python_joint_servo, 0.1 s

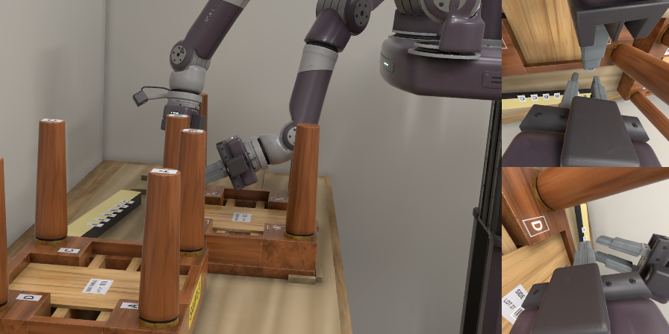R joints -52 78 29 54 52 -51 -103, 518 173 989, 89 14 -44, 44 0 90, 0. L joints -11 74 -1 75 -30 35 -154, 555 160 1007, 6 27 -96, 15 95 28, 26. Torso joints 956. Base. Camera 329 1748 1391, 5 -97 -22, -100 -6 6
right.servo_j([-0.909, 1.368, 0.501, 0.937, 0.915, -0.895, -1.795])
right.gripper.move(0.000)
left.servo_j([-0.188, 1.297, -0.019, 1.310, -0.515, 0.604, -2.684])
left.gripper.move(0.026)
torso.move(0.956)
base.move(0.000, 0.000, 0.000)

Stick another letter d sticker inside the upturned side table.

right.servo_j([-0.913, 1.367, 0.501, 0.938, 0.919, -0.898, -1.797])
left.servo_j([-0.186, 1.291, -0.016, 1.320, -0.519, 0.597, -2.680])
base.move(-0.003, 0.003, 0.000)
